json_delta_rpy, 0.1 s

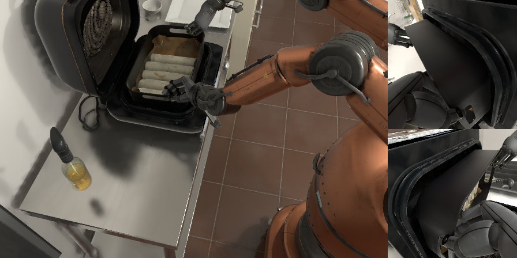R 657 -428 155, 64 -21 -74, 14 98 -16, 0, tips 14 36 104, 19 46 104, 4 46 105, -10 44 102. L 656 -120 151, 84 15 -52, -14 99 6, 0, tips 12 -34 104, 16 -45 105, 4 -45 105, -10 -39 101. Camera 444 487 885, 13 -57 -81, -98 -22 0

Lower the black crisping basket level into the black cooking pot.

{"right": {"position": {"x": 0.1, "y": -0.1, "z": -8.7}}, "left": {"position": {"x": 0.3, "y": -0.1, "z": -8.4}, "index": {"index_x": -0.1, "index_y": -1.9, "index_z": 1.1}}}
